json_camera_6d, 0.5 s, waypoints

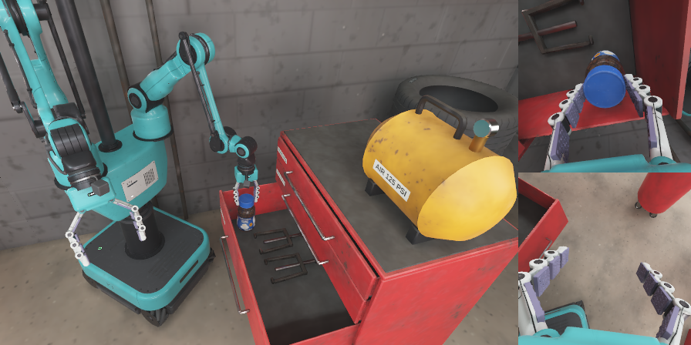R -321 174 695, 32 94 13, -81 34 -48, 108. L -53 111 1294, -2 80 60, -96 15 -23, 64. Camera 1033, 2 -80 -60
{"right": {"position": [-0.321, 0.174, 0.695], "rotation": [0.492, -0.048, -0.870, -0.810, 0.342, -0.477], "gripper": 0.108}, "left": {"position": [-0.053, 0.111, 1.294], "rotation": [0.274, 0.582, -0.765, -0.962, 0.150, -0.230], "gripper": 0.064}}

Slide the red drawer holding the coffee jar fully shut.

{"right": {"position": [-0.321, 0.174, 0.695], "rotation": [0.492, -0.048, -0.870, -0.810, 0.343, -0.477], "gripper": 0.108}, "left": {"position": [-0.053, 0.111, 1.295], "rotation": [0.268, 0.584, -0.767, -0.963, 0.146, -0.225], "gripper": 0.090}}
